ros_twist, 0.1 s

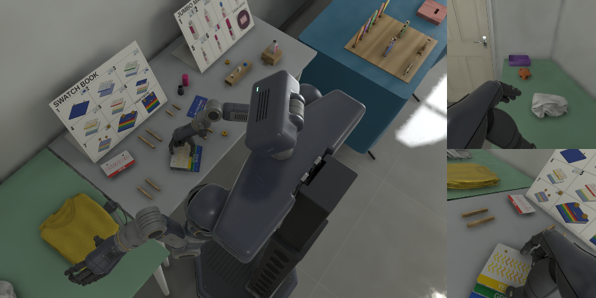R 431 -40 835, -21 33 -92, 84 54 1, 41, tips 15 8 124, 16 83 126, 6 45 63, -10 43 55, -22 42 50. L 302 486 1112, 62 27 -73, 22 -96 -17, 96, tips 15 12 123, 21 -106 124, 4 -106 125, -13 -107 122, -28 -104 102. Base. Camera -141 498 2226, 28 -41 -87, -77 -63 5

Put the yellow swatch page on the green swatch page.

right_twist: {linear: {x: 0.001, y: 0.001, z: -0.019}, angular: {x: 0.00, y: 0.00, z: 0.00}}
right_gripper: {position: 0.026}
right_thumb: {thumb_x: 0.000, thumb_y: 0.000, thumb_z: 0.000}
right_index: {index_x: 0.000, index_y: 0.000, index_z: 0.000}
right_middle: {middle_x: 0.000, middle_y: 0.000, middle_z: 0.000}
right_ring: {ring_x: 0.000, ring_y: 0.000, ring_z: 0.000}
right_little: {little_x: 0.000, little_y: 0.000, little_z: 0.000}
left_twist: {linear: {x: 0.000, y: 0.000, z: 0.000}, angular: {x: 0.00, y: 0.00, z: 0.00}}
left_gripper: {position: 0.096}
left_thumb: {thumb_x: 0.000, thumb_y: 0.000, thumb_z: 0.000}
left_index: {index_x: 0.000, index_y: 0.000, index_z: 0.000}
left_middle: {middle_x: 0.000, middle_y: 0.000, middle_z: 0.000}
left_ring: {ring_x: 0.000, ring_y: 0.000, ring_z: 0.000}
left_little: {little_x: 0.000, little_y: 0.000, little_z: 0.000}
cmd_vel: {linear: {x: 0.000, y: 0.000}, angular: {z: 0.00}}
